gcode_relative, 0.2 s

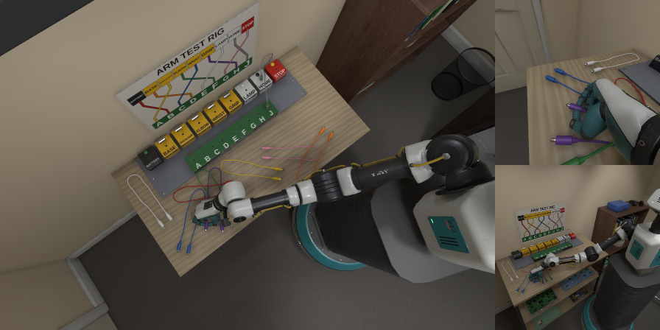R 707 -203 -4, 19 50 -85, 94 -35 1, 1, tips 18 35 105, 19 57 107, 6 44 72, -10 40 64, -21 39 57. Base. Camera 557 -182 1096, -6 -18 -98, -96 29 1

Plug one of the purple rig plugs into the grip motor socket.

G91 G1 X0.3 Y0.2 Z8.6 A0.0 B0.0 C0.0 S0.0
M100 (middle) 0.1 0.1 -2.8
M100 (ring) 0.0 0.0 -1.7
M100 (little) 0.2 0.5 -1.8
